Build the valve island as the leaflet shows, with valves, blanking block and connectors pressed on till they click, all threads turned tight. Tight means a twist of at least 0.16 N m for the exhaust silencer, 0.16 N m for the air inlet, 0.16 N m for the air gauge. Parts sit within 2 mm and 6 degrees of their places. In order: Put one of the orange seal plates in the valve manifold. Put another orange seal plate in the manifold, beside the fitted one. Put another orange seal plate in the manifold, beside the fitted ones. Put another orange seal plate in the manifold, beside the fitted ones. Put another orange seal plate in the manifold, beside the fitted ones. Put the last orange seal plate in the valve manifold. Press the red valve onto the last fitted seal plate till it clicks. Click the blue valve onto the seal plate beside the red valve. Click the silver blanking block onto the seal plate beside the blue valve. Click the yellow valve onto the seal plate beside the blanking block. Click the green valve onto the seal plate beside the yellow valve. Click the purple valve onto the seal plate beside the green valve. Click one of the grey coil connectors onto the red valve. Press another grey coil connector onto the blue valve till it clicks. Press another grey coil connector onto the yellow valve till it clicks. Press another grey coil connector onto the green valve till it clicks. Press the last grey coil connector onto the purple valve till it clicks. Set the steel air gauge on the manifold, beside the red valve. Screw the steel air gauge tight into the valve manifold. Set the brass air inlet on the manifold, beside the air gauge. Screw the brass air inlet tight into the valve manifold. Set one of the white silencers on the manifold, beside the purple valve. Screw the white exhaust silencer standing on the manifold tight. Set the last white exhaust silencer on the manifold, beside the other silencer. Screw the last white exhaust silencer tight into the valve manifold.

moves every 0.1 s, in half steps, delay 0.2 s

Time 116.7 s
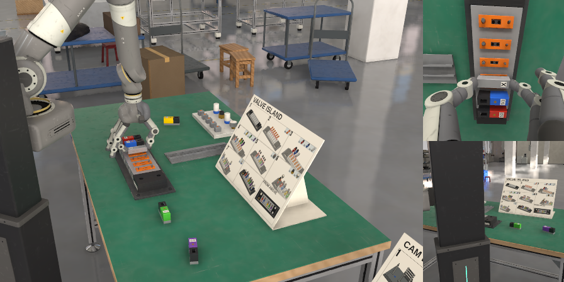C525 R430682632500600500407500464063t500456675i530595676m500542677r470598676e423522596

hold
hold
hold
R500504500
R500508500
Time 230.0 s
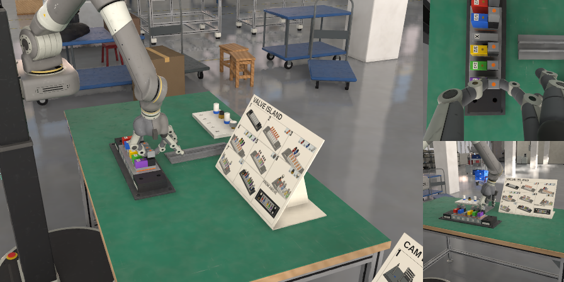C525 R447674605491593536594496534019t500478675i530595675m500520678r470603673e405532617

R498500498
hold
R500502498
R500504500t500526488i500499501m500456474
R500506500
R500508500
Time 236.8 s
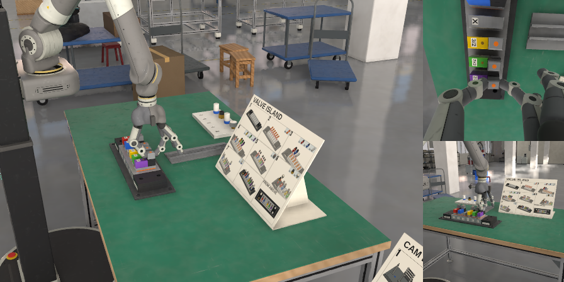C525 R446675606500600500593500538019t500478675i530598674m500520678r470600674e405521637

hold
R498504500500502498500
R498508500
R498512500502502498500t500527487m500457476
R500512500502500500500t500513495m500478491
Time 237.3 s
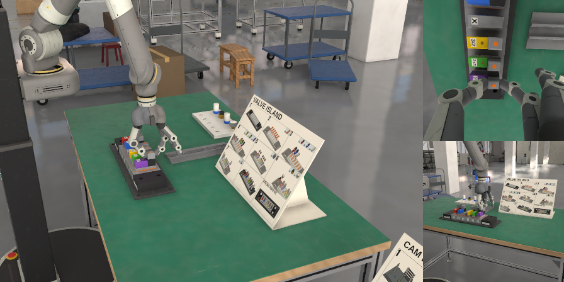C525 R446675606501600500593499537019t500478675i530595677m500520678r470595676e405521637

R500504500t500499500m500500501
R500498500498500502500t500498500m500501500
R500496500499500504500t500498500m500502500
Rt500497500m500503500
Rt500495500i500510495m500505500r500510495
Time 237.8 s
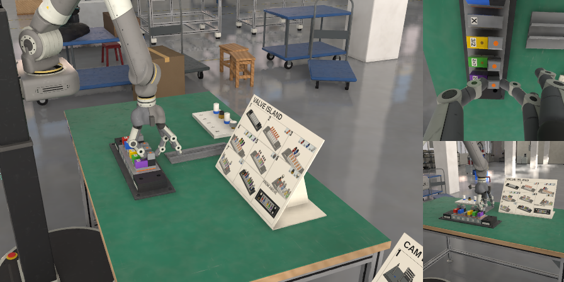C525 R446675606501600500593499537024t500475675i530595677m500522678r470595676e405521636

Rt500495500i500517491r500517491
Rt500497501i500521487r500517490
Ri500518487r500516489
Rr500513490
Ri500508493r500510493
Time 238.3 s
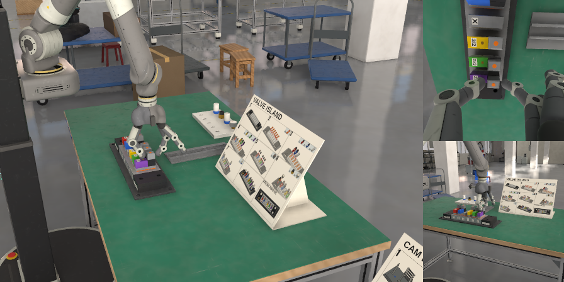C525 R446675606500600500593500537033t500471675i530610668m500527678r470609668e405522637

Ri500505496r500506495
Rr500503497
hold
hold
R500480502
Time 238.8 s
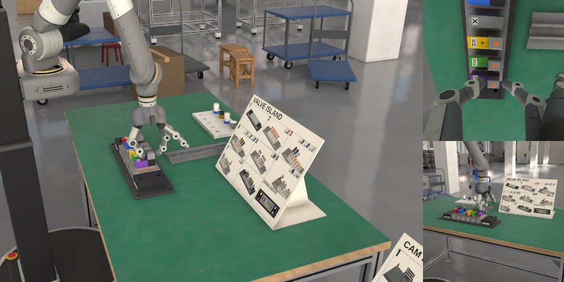C525 R446675606500600500593500537034t500470676i530625657m500527678r470623658e405522637

R501460504500498500500t500497500m500504500
R512456518500496500500t500495500m500506500
R526464535500492500500m500505500
R547474560500486500500
R562482579500482500500
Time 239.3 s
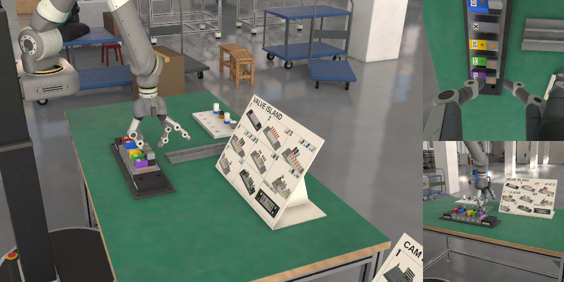C525 R448667609500600500592500539041t500467676i530625657m500531678r470624657e402518640

R570492590500480500500
R571502595500478500500
R574508597500476500500
R574512597500476500500
R574514597500476500500
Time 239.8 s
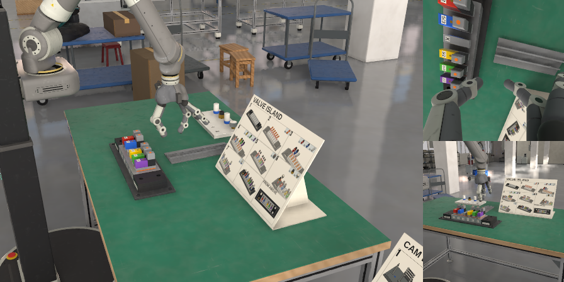C525 R466665632500600500583500556044t500465676i530625657m500533678r470624657e406518651

R574514597502476500500
R571514595502478500500
R571512595500478498500
R574514597500476498500
R574514597500476498500
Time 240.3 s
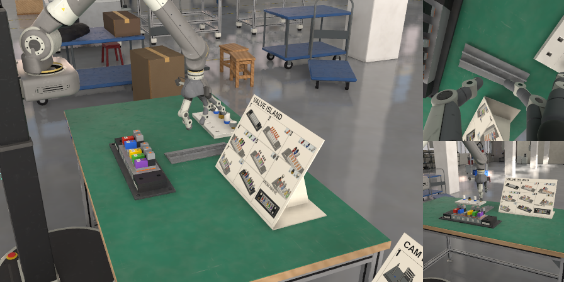C525 R486668658499600500569501573044t500465676i530625657m500533678r470624657e417527662

R573516595502478498500
R573516595502478498500
R571514595500478498500
R569514594502478498500
R562512583502480498500
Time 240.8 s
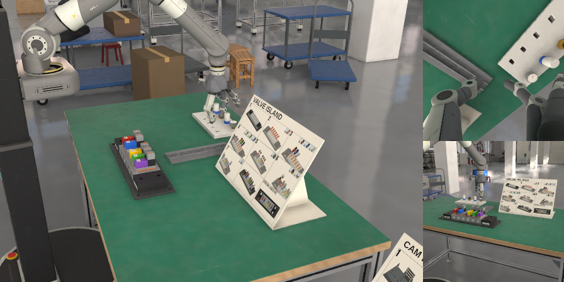C525 R507672685499600499551501586044t500465676i530625657m500533678r470624657e428542674

R553510569500484498500
R542514555502486498500
R529520539502490500500
R516524519
R505524505
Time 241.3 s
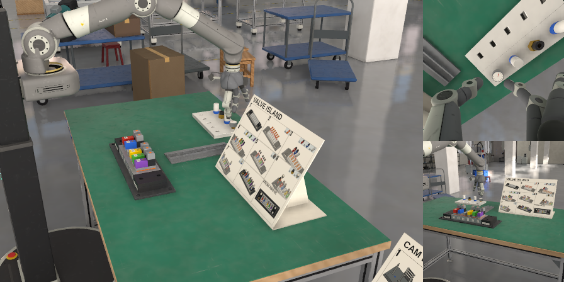C525 R520676704500600500537500593045t500465676i530625657m500533678r470624657e436561684

R500514500
hold
hold
hold
hold
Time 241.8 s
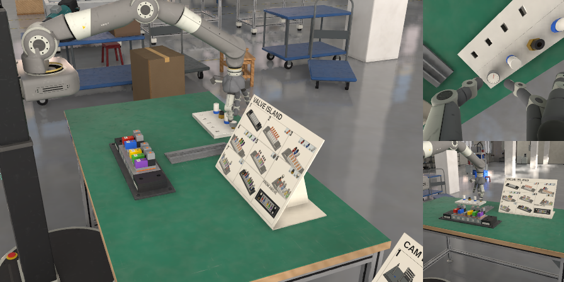C525 R523680707500600500535500594045t500465676i530625657m500533678r470624657e437567685

R502512500
R504522499500498498500
R504530499
R502530500500500500500t500505500m500495500
R500524500t500506500m500494500
R500518500
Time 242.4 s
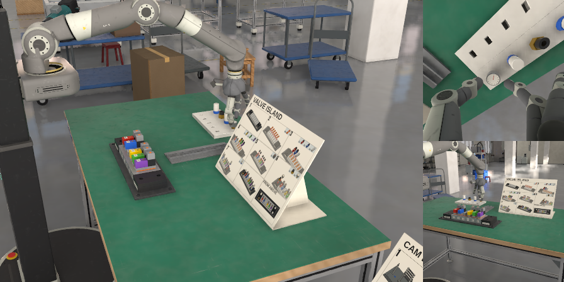C525 R523684707500600500534500594045t500465676i530625657m500533678r470624657e438570685

R500510500t500506500m500494500
Rt500503499m500496499
Rt500510497i500498502m500486495r500498502
Rt500516494i500494505m500475490r500495504
Rt500519493i500491507m500472489r500492506
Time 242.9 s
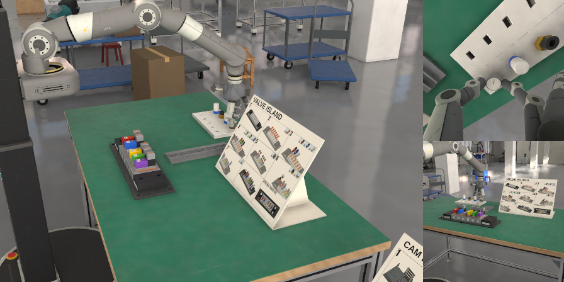C525 R523689707500600500535500594031t500472676i530625657m500526678r470624657e439573685

Ri500492507r500492506
R500496500i500492506r500492506
R498480500i500492506r500492505
R494460499i500492505r500492505
R476450495i500493505r500493505
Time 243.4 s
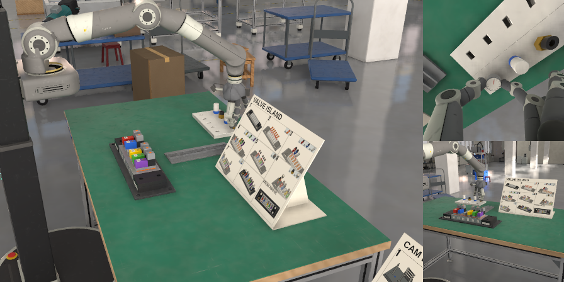C525 R523688707500600500535500594027t500473675i530616665m500524677r470616663e439573685

R455452489i500494504r500495504
R431456482r500494504
R413460475i500500499r500492504
R401468468i500501499m500474490r500492504
R394478463i500499500r500493504
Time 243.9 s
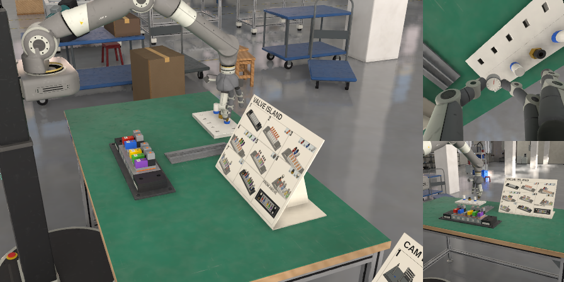C525 R514677704501600500535500594027t500473675i530604673m500524677r470605671e433554683

R389488460i500495503r500495503
R389492458e448430486
R389494456
R389496458
R389500458
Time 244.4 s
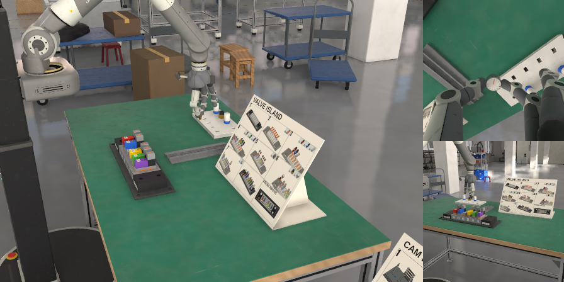C525 R488671695501600500535499594027t500474675i530602673m500524677r470596676e418530678

R389502458
R389504456
R389504458
R395504457
R403504457
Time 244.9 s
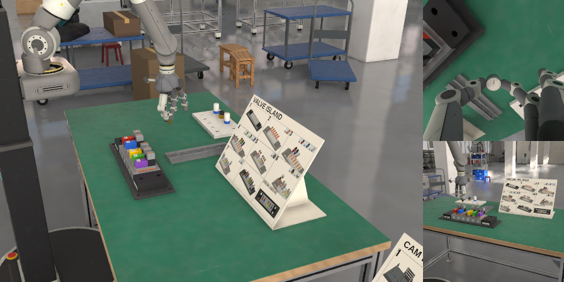C525 R457671683501600500535499594027t500474675i530600675m500524677r470595676e405516672

R418506458
R433506461
R453512469
R471522478
R485528489
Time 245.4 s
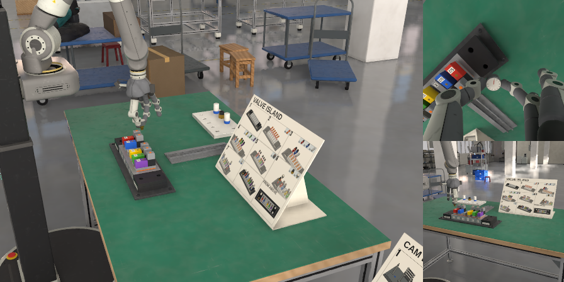C525 R430673672501600500535499594027t500474675i530600675m500524677r470595676e396510666

R495526497
R500516500
hold
hold
hold
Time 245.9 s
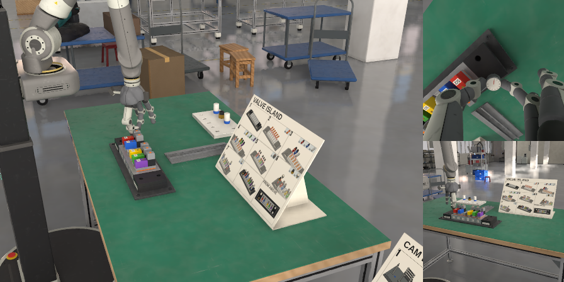C525 R424679667500600500535500594027t500474675i530600675m500524677r470595676e402514665

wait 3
R502502500
R502508500
R500510498
R500510498
R500510500
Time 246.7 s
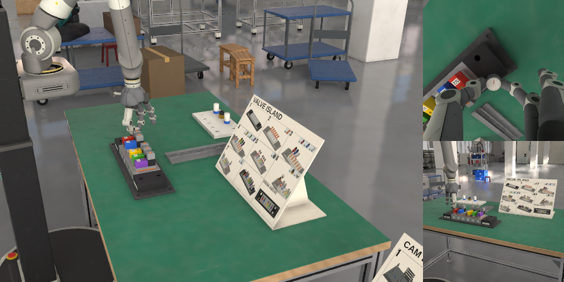C525 R425680667500600500535500594027t500474675i530600675m500524677r470595676e403514665

R500508500
hold
R500500500
hold
hold
hold
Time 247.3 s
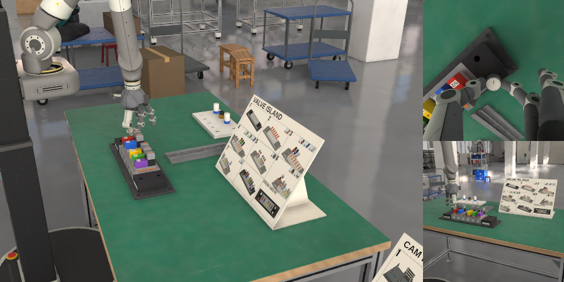C525 R425682667500600500535500594027t500473675i530600675m500524677r470595676e405516665

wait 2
R500500500498540500500t500516495m500477492r500499500
R500500500498580502500t500513496m500482494
R500500500498592502500t500510497m500485496
R500500500500592500500t500509497m500489497
R498502500500594500500t500508498m500491498
R498502500500594500500t500507498m500493498
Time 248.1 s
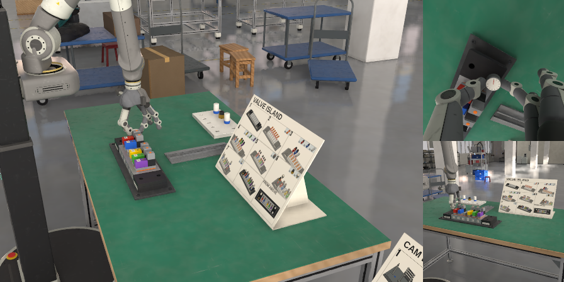C525 R425682667499600500574501567028t500473676i530600675m500524677r470594676e405516668

R500500500498592500500t500506498
R500502500498592500500i500500499m500494499r500501500
R500502500500592500500i500501499r500502499
R498502500500584500500t500505499m500495499
R500502502500550500500t500501500i500501500m500498500r500499500
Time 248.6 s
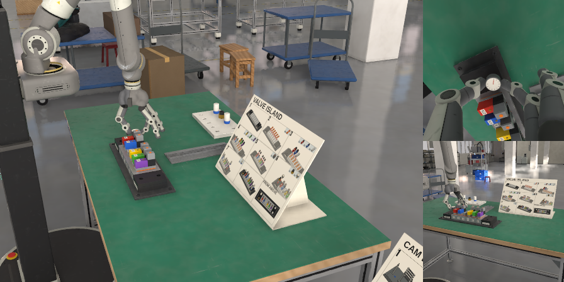C525 R424682667499600500600501491029t500472676i530600675m500524677r470594676e404516672

R500500502500508500500t500499500i500500501m500501500
R502500502500452500500t500498500i500499501m500502500
R504502501500404500500t500496500m500503500
R502500502500386500500
R500500500500384500500
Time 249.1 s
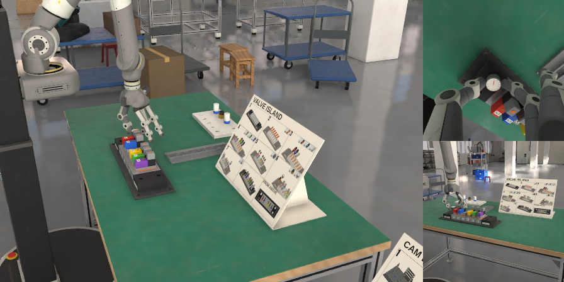C525 R424682667500600500591500458032t500471676i530601675m500527678r470594676e404516673

R500500500500384500500i500503498r500504499
R498500500500386502500t500501500i500512492m500499500r500517491
R498500502500388502500i500518488m500499500r500520489
R500500502500394500500t500505500i500522484m500497500r500525483
R500500500500436500500t500504499i500514489m500495499r500516488
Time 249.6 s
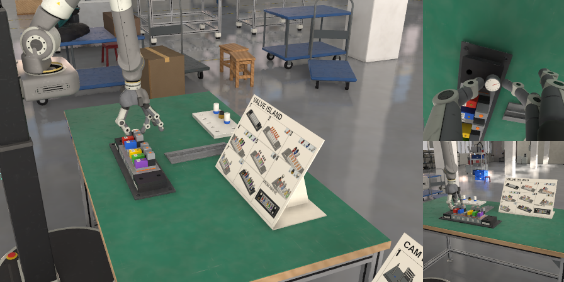C525 R425682668499600500577501564037t500468676i530603673m500528678r470600674e405516668

R500500500500488500500t500511497i500502498m500484495r500504497
R502500500500548500500t500517494i500494504m500475490r500493506
R502500500500596500500t500512496i500492506m500484494r500492506
R502498498500614500500t500510497i500492506m500487496r500492506
R502498498500616500500t500509497i500492505m500488496r500492506
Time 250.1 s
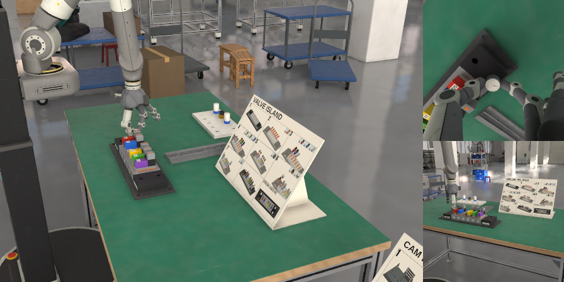C525 R425682668499600500551501586028t500471676i530619661m500523677r470620661e405516666

R500498500500616500500i500492505m500488496r500492505
R500498498498614500500t500508497i500492505m500489496r500492505
R500500498498614500500i500492505e498502531
R500500500500606500500t500506498i500495503m500492497r500497502
R500498500500564500500t500502499i500501499m500497499r500501500
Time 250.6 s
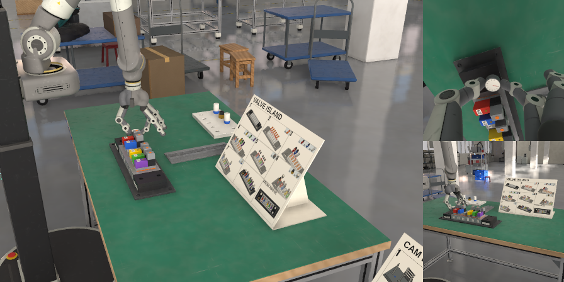C525 R425682667499600500600501492029t500471675i530607669m500523677r470606671e405516671

R500498500500512500500t500499500i500505497m500501500r500503499
R500498502500456500500t500498500m500502500
R500498502500414500500t500497500m500503500
R500500500500398500500
R500502500500394500500
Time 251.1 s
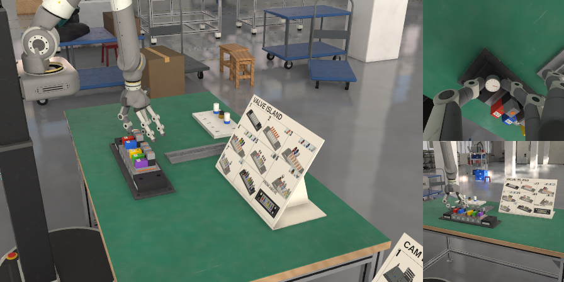C525 R425682667499600500587501450031t500470675i530606670m500525677r470608670e405516674

R498500500500394500500t500500501i500507496m500502500r500503498
R498500500500396500500t500499500i500517488m500502501r500518486
R500500500500398500500t500503500i500514490m500496500r500517487
R500500500500406502500i500509492m500499501r500513489
R498500502500444502500t500505500m500497500
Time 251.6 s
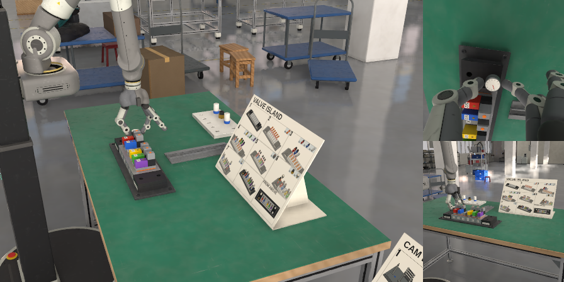C525 R425682667500600500589500545037t500468676i530612667m500528677r470608670e405516669

R500500500500490500500t500504499i500501499m500495499r500501499
R500500500500544500500t500511497i500499500m500483495r500495504
R500500500500586500500t500513496i500496503m500480493r500493506
R500500500500602500500i500493505m500483494r500492506
R500500500500606500500t500511497i500495504m500484495r500492506
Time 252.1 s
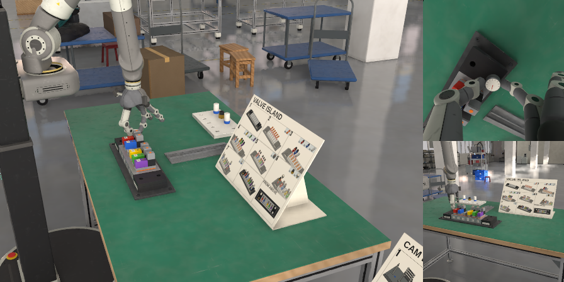C525 R425682668499600500557501582030t500471676i530620661m500525678r470624658e405516667

R500500500500604500500t500510497i500497502m500486495r500492506
R500500500500604500500t500509498m500488496r500492505e499500525
R500500500500604500500t500508498i500499501m500489497r500492505
R500500500500596500500t500506499i500499501m500492498r500495503
R500500500500558500500t500502499i500499500m500497499r500502499
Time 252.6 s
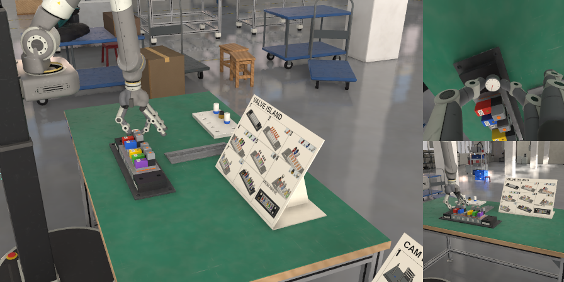C525 R425682667499600500599501487028t500472675i530609669m500523677r470610668e405516672

R500500500500510500500t500499500i500500499m500501500r500505497
R500500502500452500500t500498500i500501500m500502500r500505497
R500500502500406500500t500497500i500504497m500503500
R500500500500386500500t500497500i500504497
R500500500500384500500t500499500m500499500
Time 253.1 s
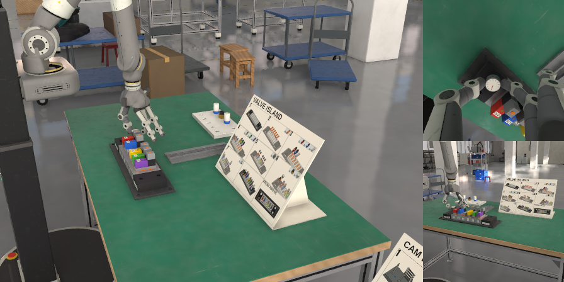C525 R425682667499600501591501458032t500470676i530605672m500525678r470610668e405517674

R500500502500386500500t500501500i500508494m500501500r500507495
R500500502500394500500t500504500i500516487m500498500r500513489
R500500500500436500500t500503499i500513489m500496499r500511491
Rt500510497i500503497m500484495r500502499
R500500500500500500500t500516494i500493505m500475490r500494505
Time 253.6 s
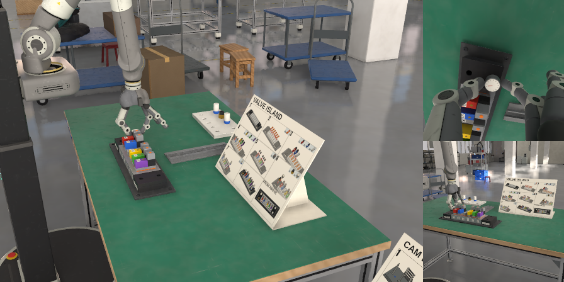C525 R425682668499600500579501561034t500469676i530616664m500527678r470617663e405516669

Rt500514495m500479492
Rt500514496i500492506m500480493r500492506
R500498500t500513496i500492505m500481493r500492506
Rt500513497i500492505m500482494r500492505
Rt500512497i500492505r500492505
